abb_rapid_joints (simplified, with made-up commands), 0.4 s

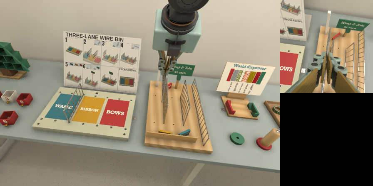R joints -12 23 121 -45 30 93, 727 29 245, 30 -29 -91, -68 -74 1, 2. Torso joints 143. Camera 373 439 603, 57 -46 -68, -59 -80 6
MoveAbsJ [-12.2,22.8,120.8,-45.2,29.7,93.2], v10, fine, tool0;
g_MoveTo 2.4;
Set_torso [142.8];

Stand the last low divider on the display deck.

MoveAbsJ [-17.8,29.3,113.5,-44.3,31.7,97.2], v300, fine, tool0;
g_MoveTo 0.0;
